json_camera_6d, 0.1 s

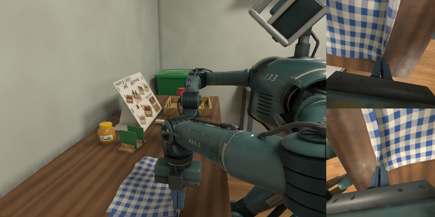R 101 171 782, 3 96 29, -97 -4 24, 3. L 40 248 547, 2 95 30, 97 5 -23, 4. Base. Camera 1248, -3 -95 -30
{"right": {"position": [0.101, 0.171, 0.782], "rotation": [-0.242, 0.284, -0.928, -0.970, -0.040, 0.241], "gripper": 0.003}, "left": {"position": [0.040, 0.248, 0.547], "rotation": [0.233, -0.298, 0.926, 0.972, 0.047, -0.229], "gripper": 0.004}, "base": [0.000, 0.000, 0.000]}

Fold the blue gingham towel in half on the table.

{"right": {"position": [0.126, 0.195, 0.783], "rotation": [-0.241, 0.285, -0.928, -0.970, -0.037, 0.241], "gripper": 0.006}, "left": {"position": [0.065, 0.271, 0.549], "rotation": [0.234, -0.297, 0.926, 0.972, 0.046, -0.231], "gripper": 0.006}, "base": [0.000, 0.000, 0.000]}
